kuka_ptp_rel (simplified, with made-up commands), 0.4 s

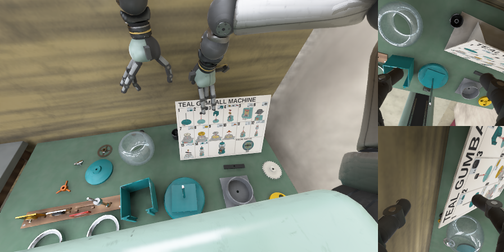R joints 123 31 -116 107 -65 6 -30, 594 -134 338, 34 7 -94, -91 -23 -35, 78, tips 0 -49 145, 23 102 129, 0 47 147, -23 102 129. L joints 132 2 -128 73 -70 55 -101, 572 39 416, -9 -3 -100, 24 -97 0, 98, tips 0 60 146, 23 -103 129, 0 -56 147, -23 -103 129. Torso joints 727. Base. Camera 126 -14 727, 59 -10 -80, -17 -99 0

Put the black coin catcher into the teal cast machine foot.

R: PTP_REL {A1 0.02, A2 0.09, A3 0.01, A4 0.15, A5 0.00, A6 -0.07, A7 0.05}
R: GRIP(78.5)
L: PTP_REL {A1 -12.19, A2 -4.90, A3 -2.64, A4 -15.23, A5 1.08, A6 1.96, A7 7.93}
L: GRIP(81.2)
L: SET_thumb({thumb_x 0.0, thumb_y -6.6, thumb_z -0.7})
L: SET_middle({middle_x 0.0, middle_y 2.7, middle_z 0.0})
